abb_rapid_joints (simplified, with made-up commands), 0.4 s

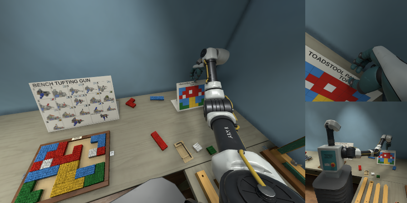R joints 66 45 57 36 -86 -16, 577 -615 220, 0 0 -100, 99 -15 0, 18, tips 16 31 124, 24 64 125, 6 64 125, -10 40 66, -21 39 60. Torso joints 258. Base. Head -26 38. Camera 124 -43 600, 64 -34 -69, -43 -90 4
MoveAbsJ [66.0,45.2,56.7,35.8,-86.0,-16.0], v10, fine, tool0;
g_MoveTo 18.2;
Set_thumb [15.5,30.5,124.1];
Set_index [24.0,63.8,124.9];
Set_middle [5.7,63.5,125.1];
Set_ring [-9.8,39.9,65.9];
Set_little [-21.5,38.8,59.9];
Set_torso [258.4];
Set_base [0.0,0.0,0.0];
Set_head [-25.8,37.7];

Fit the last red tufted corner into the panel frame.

MoveAbsJ [67.7,44.9,56.8,34.3,-87.6,-14.8], v40, fine, tool0;
g_MoveTo 18.1;
Set_thumb [15.5,30.6,124.1];
Set_index [24.1,63.7,124.9];
Set_middle [5.7,63.6,125.1];
Set_ring [-9.8,39.8,65.8];
Set_little [-21.1,39.3,59.6];
Set_base [-0.2,0.3,0.0];
